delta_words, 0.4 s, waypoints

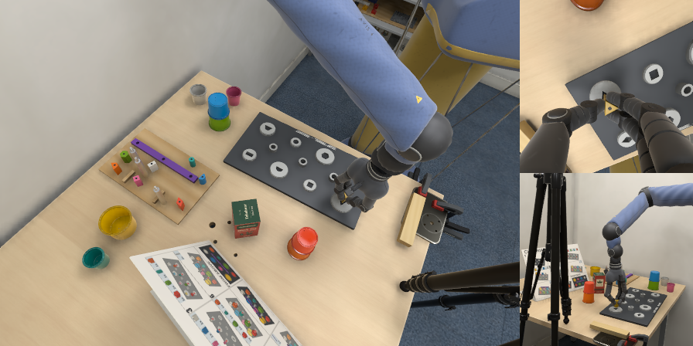R 310 717 339, -3 100 9, -53 -9 84, 0, tips 0 -12 176, 15 9 178, -15 10 177. Base. Camera 783, 6 87 49, 100 -7 0

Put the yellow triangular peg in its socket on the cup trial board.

R down 2 near 1 tipaway 0t500508496i500493497m500493497
